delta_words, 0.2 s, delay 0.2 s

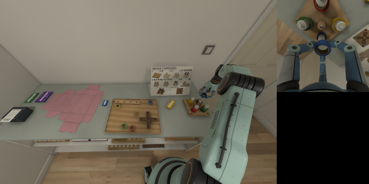R 581 618 531, 0 100 0, -30 0 95, 39, tips 0 -27 146, 24 14 146, -24 14 146. Base. Head -8 48. Camera 766, 0 74 67, 100 0 0

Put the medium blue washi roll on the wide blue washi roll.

R right 10 down 12 away 1 cw 1 close 15t500511496i484492493m515492493 B500500500
